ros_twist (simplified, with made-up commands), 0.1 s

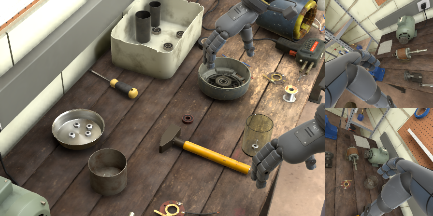R 353 -419 416, 0 2 -100, 100 3 0, 83, tips 17 -11 104, 26 92 107, 7 92 107. L 405 -82 420, 0 0 -100, -100 0 0, 83, tips 17 11 104, 26 -92 107, 7 -92 107. Camera 828 417 1110, -27 -69 -67, -94 33 3

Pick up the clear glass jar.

right_twist: {linear: {x: 0.035, y: 0.067, z: -0.039}, angular: {x: 0.13, y: 0.00, z: 0.27}}
right_gripper: {position: 0.083}
right_thumb: {thumb_x: 0.000, thumb_y: 0.000, thumb_z: 0.000}
right_index: {index_x: 0.000, index_y: 0.000, index_z: 0.000}
right_middle: {middle_x: 0.000, middle_y: 0.000, middle_z: 0.000}
left_twist: {linear: {x: 0.000, y: 0.000, z: 0.000}, angular: {x: 0.00, y: 0.00, z: 0.00}}
left_gripper: {position: 0.083}
left_thumb: {thumb_x: 0.000, thumb_y: 0.000, thumb_z: 0.000}
left_index: {index_x: 0.000, index_y: 0.000, index_z: 0.000}
left_middle: {middle_x: 0.000, middle_y: 0.000, middle_z: 0.000}
